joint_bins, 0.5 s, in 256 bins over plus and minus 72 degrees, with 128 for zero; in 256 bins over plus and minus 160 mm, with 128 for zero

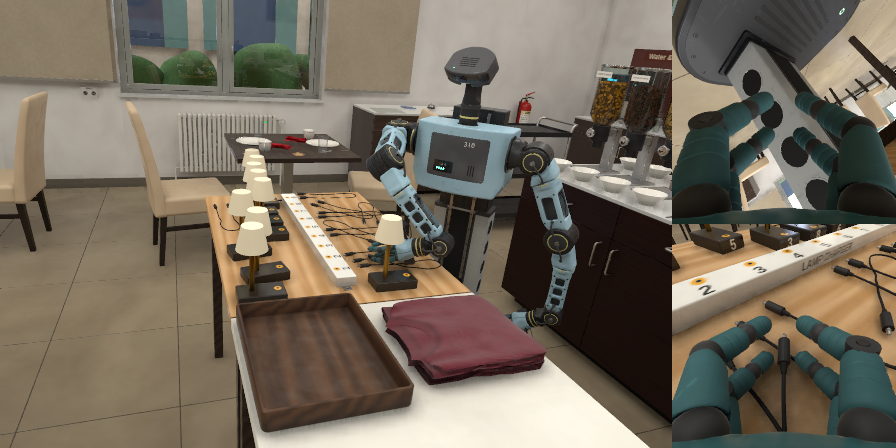R joints 85 -12 -135 82 90 -116 -92, 366 -145 832, 11 -93 -34, -99 -12 0, 20, tips 19 -18 131, 19 18 131, -19 18 131, -19 -18 131. L joints -6 33 -97 33 6 51 -146, -26 224 477, -10 -77 -63, 66 -53 53, 17, tips 19 17 131, 19 -17 131, -19 -16 131, -19 17 131. Torso joints 671. Base. Camera 1684 435 1465, -82 -46 -36, -51 86 7

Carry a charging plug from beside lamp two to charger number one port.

128 127 126 126 130 130 128 47 128 128 128 128 128 128 128 128 128 128 128 128 128 128 128 127 128 128 128 40 128 128 128 128 128 128 128 128 128 128 128 128 128 128 128 128
